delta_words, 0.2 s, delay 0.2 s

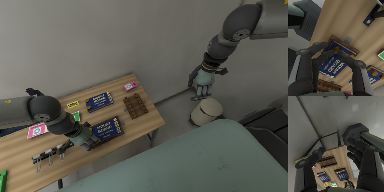R 245 427 327, 0 100 0, 20 0 -98, 60, tips 0 -39 145, 23 38 146, 0 38 146, -23 38 146. L -280 589 137, 0 100 0, -80 0 60, 7, tips 0 13 145, 23 -29 147, 0 -12 147, -23 -29 146. Base. Head -22 55. Camera 656, 0 82 57, 100 0 0

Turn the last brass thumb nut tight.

R right 0 open 1t500500500i500500500m500500500r500501500 L right 2 away 1 ccw 54 close 1t500500499i500499500m500501500r500500500 B500500500
